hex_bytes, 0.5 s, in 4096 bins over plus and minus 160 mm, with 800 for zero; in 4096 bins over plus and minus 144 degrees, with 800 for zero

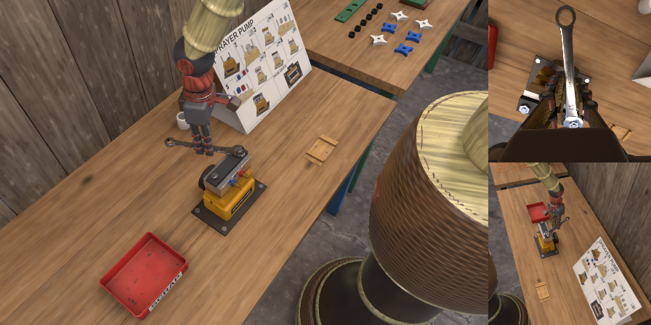R -102 717 600, -1 100 1, 20 -1 98, 17. Camera 902, 0 80 60, 100 0 0

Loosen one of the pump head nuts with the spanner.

7FF7D77FC8007FD7D6FFF
